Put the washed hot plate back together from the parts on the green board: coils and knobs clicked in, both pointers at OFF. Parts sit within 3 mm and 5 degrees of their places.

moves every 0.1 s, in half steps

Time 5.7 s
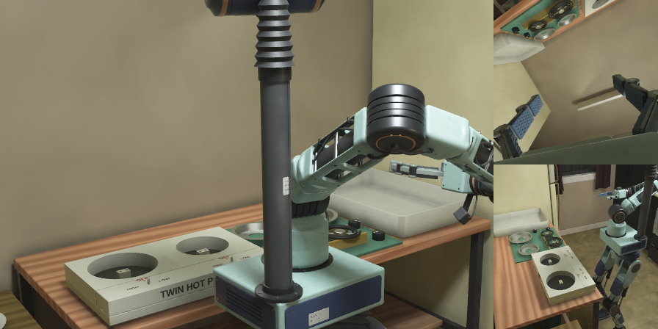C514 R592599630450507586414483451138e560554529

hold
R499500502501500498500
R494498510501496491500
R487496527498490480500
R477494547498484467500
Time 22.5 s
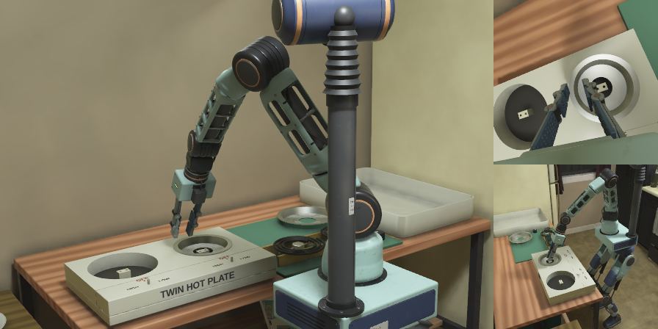C514 R454656699475590535588506547031e507539614

R560484583500510496500
R563494587501510498500
R564498585501508498500
R565500588501508498500e499510550
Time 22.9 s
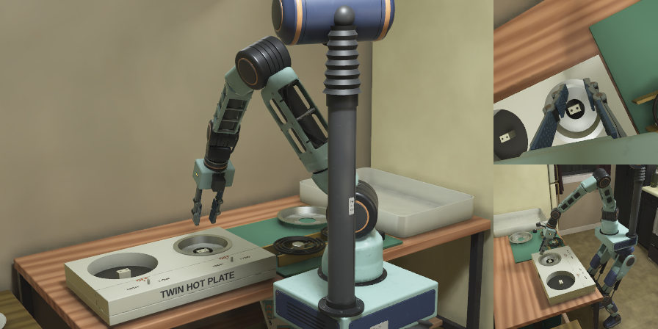C514 R468654718479591536591505541036e508539624

R562502584501510498500
R562502584501510498500
R565504588501510498500
R563504587503510499500
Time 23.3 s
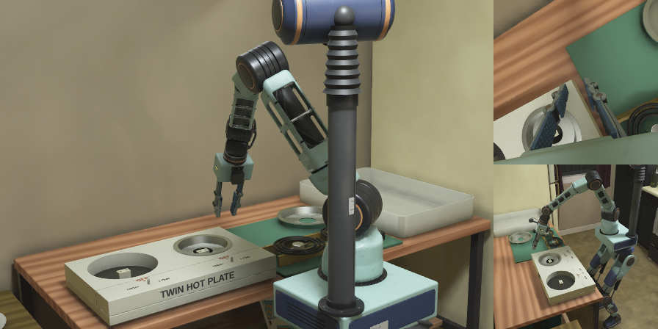C514 R482655736483591538594503534036e508543636

R562508584503510499500
R564510585501508498500e500530560
R562512584501508498500
R563512587501510498500
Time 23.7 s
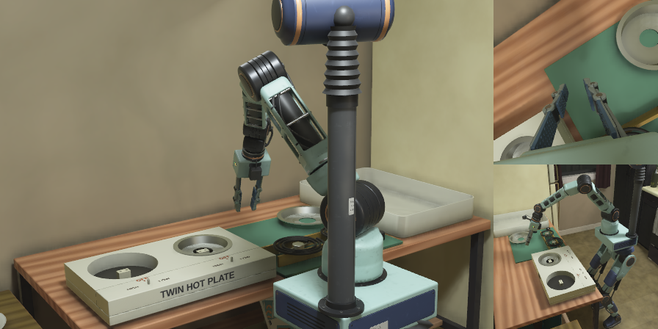C514 R495658755486591539596502528036e508550650

R560514583501510498500
R562516584503510499500
R563518587503510499500
R562520584501510498500
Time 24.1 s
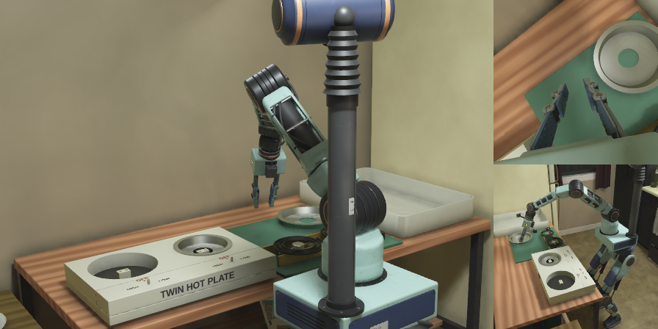C514 R509661774490591540598501521036e511559664

R558522580501508498500e514556564
R556524576503508499500
R542528559503506499500
R528532539503504499500
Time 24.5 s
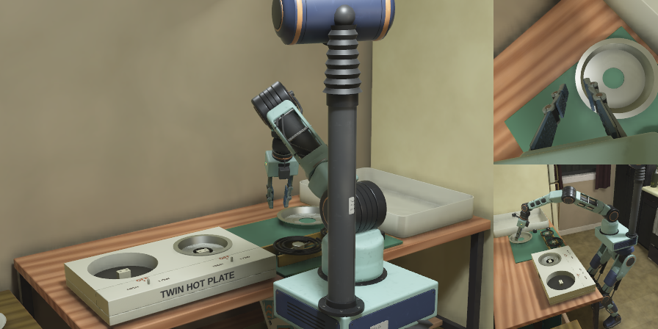C514 R519667788493591540599500516036e515571677

R511520518
hold
R500498500
hold
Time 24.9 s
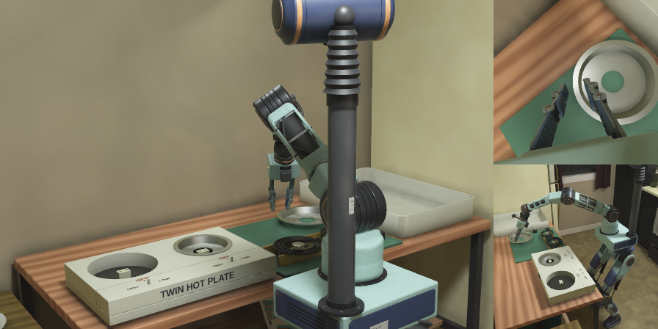C514 R520669790493591541599500515036e516573679

R500504500
R500518500
R500534500
R500538500
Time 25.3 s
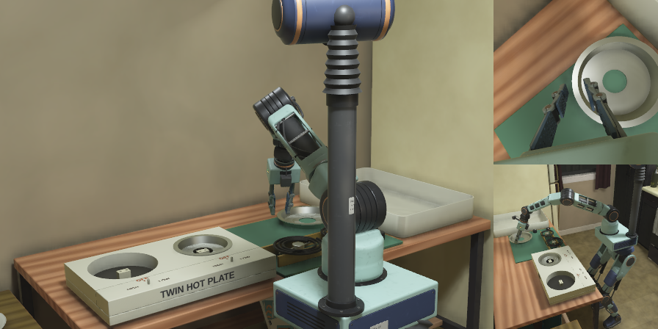C514 R520674790493591541599500515036e516575680

R500530500
R500524500
R502520501
R500512500
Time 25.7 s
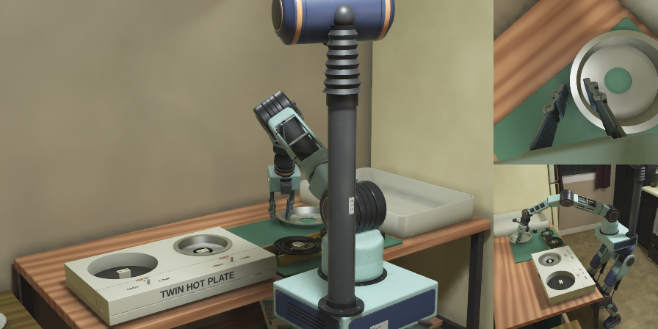C514 R520679790493591542599500515036e517577682

hold
R498500499
hold
R500500500500500500464
hold
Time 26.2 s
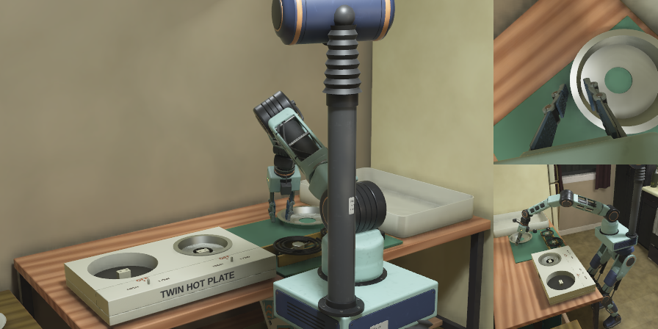C514 R520679790493591542599500515036e516577682

hold
hold
hold
hold
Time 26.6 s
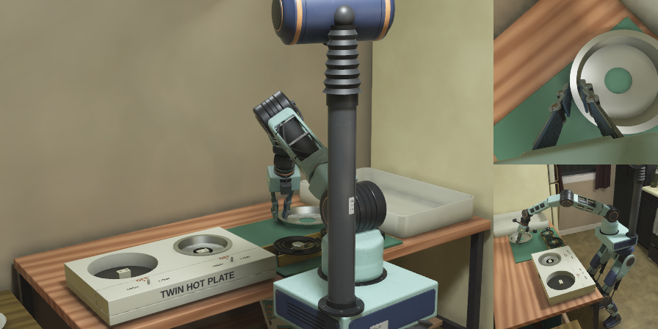C514 R520679790494591542599500516018e516577682

hold
hold
hold
hold
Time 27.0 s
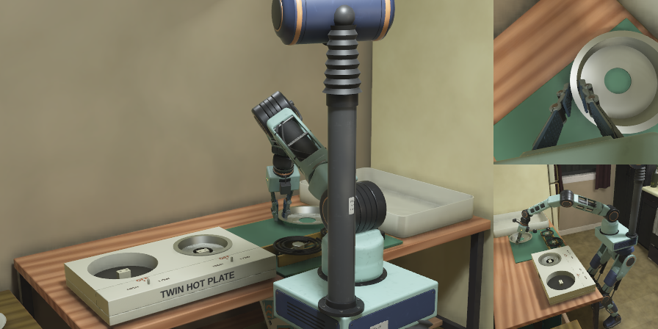C514 R520678790495591542599498516017e515577681

R502484501499502497500
R504464500500502488500
R502454501502500485500
R502458501502500485500
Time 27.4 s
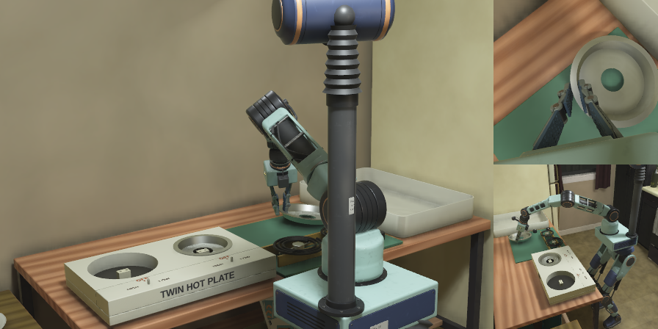C514 R520672790502590543598490515014e511576678

R502472501501500491500
hold
hold
hold
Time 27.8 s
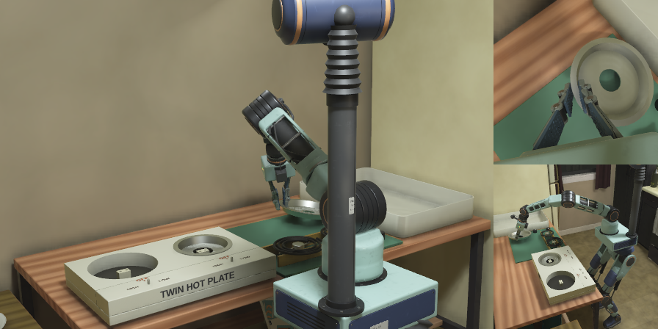C514 R521669790506590543598487515014e510576677

R504468500501498494500e490496490
R511436502502498489500
R506410501503498490500
R505400499502498492500
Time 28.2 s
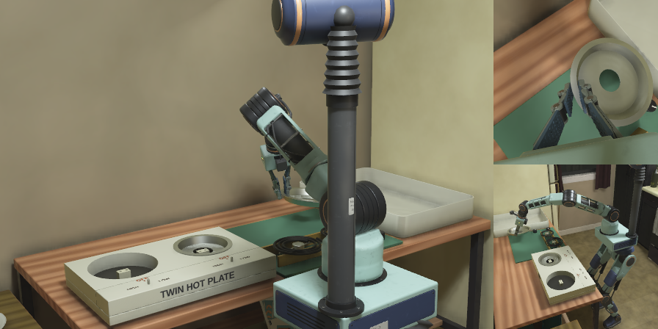C514 R522657790510589544597481516013e509573674

R487406479500494496500
R466418459499490497500
R445450436501488498500
R436480424500488500500e467454425
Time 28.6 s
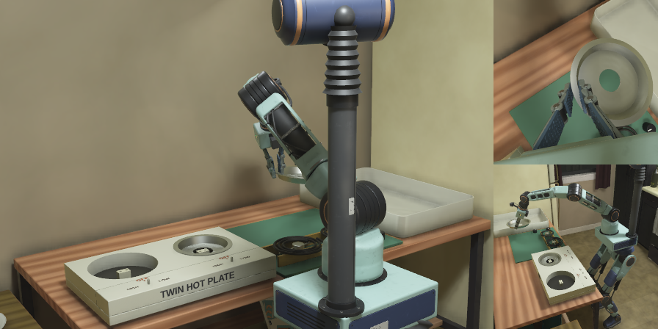C514 R516640782508589546595480522013e507562664

R429494415498488499500
R429494415498488499500
R428496417498488499500
R428496417498488499500
